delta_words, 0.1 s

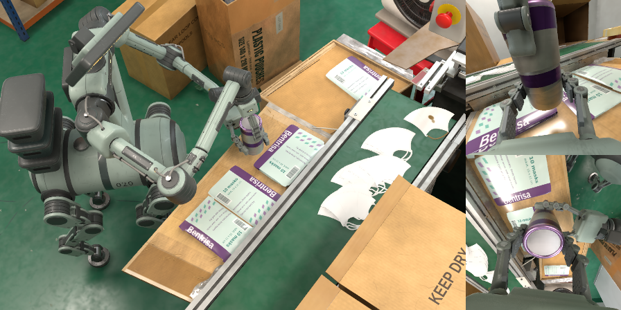R -82 1511 1148, 10 99 4, -39 0 92, 68. L -78 1588 1137, 46 0 -89, -89 0 -46, 63. Camera 2360, -8 82 57, 100 9 0

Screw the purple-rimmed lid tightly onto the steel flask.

R down 1 near 1 cw 21 close 9 L up 2 tipaway 0 close 9
